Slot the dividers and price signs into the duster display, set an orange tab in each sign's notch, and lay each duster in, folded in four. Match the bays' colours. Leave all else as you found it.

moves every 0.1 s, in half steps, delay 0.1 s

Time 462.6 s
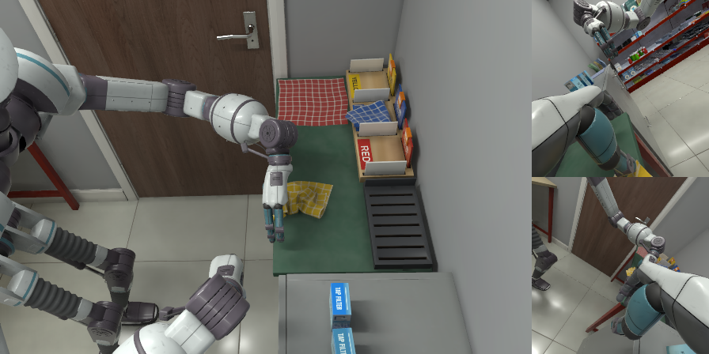C551 R462731356500600500504500600036t521530653i530586654m506586655e379710267 L487765425499596473500527596092t522499653i530386654m506386654e408741537

L500502500
L500504500
L502506501
L504508501
L506508499501500498500
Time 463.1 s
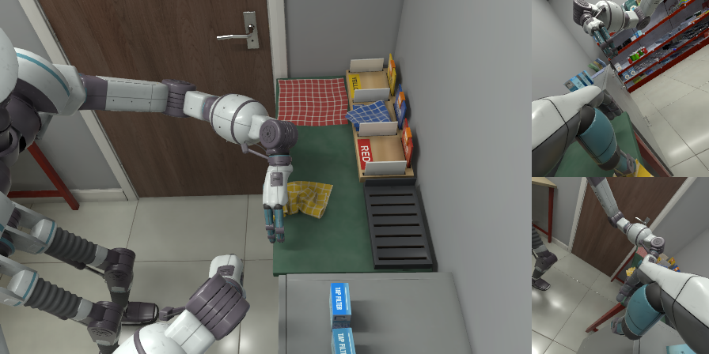C551 R462731356500600500504500600036t521530653i530586654m506586655e379710267 L487766426499596473500527596092t522499653i530386654m506386654e408741536

L506510499
L507510500501502498500
L509510501
L509508501
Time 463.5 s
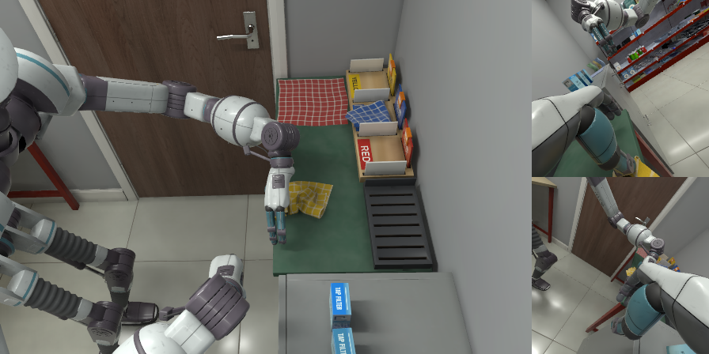C551 R462731356500600500504500600036t521530653i530586654m506586655e379710267 L489768425500596473501527596092t522499653i530386654m506386654e408742535

L506506502
L504504501
hold
L503502500
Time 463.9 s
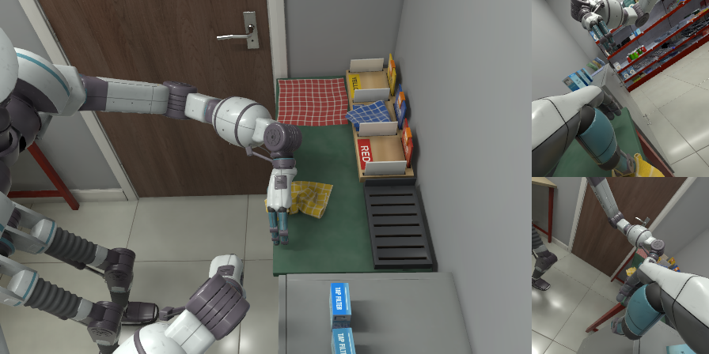C551 R462731356500600500504500600036t521530653i530586654m506586655e379710267 L490769426500596473501527596092t522498653i530386654m506386654e409742535

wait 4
L500502500
hold
L500504500t499500500
L500504500500500500500
hold
hold
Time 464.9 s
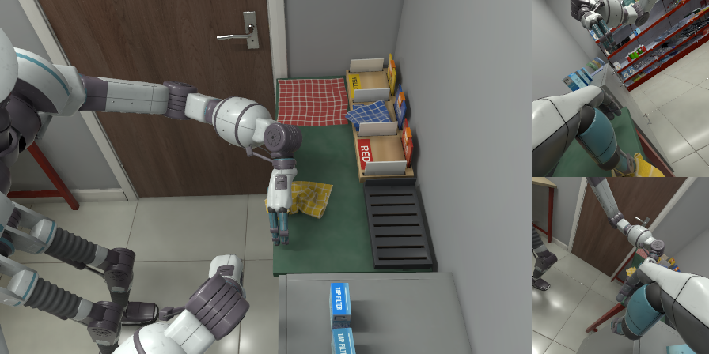C551 R462731356500600500504500600036t521530653i530586654m506586655e379710267 L490769426500596474501526596092t522498653i530386654m506386654e409742534

Lt499500501
hold
hold
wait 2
L498504499t499501499
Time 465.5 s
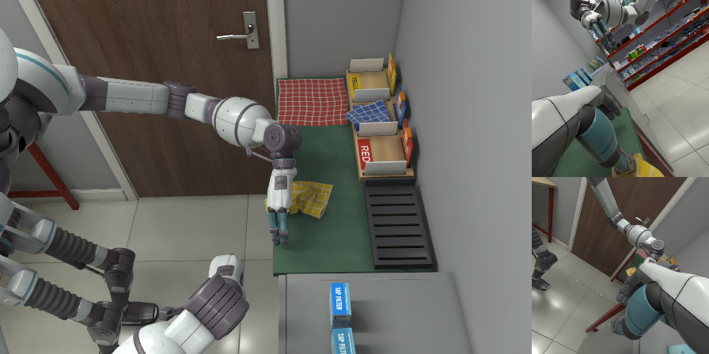C551 R462731356500600500504500600036t521530653i530586654m506586655e379710267 L490769426500597474501526597091t521498654i530386654m506386654e409742534

L493504500
L490504500
L490502500
L487502501
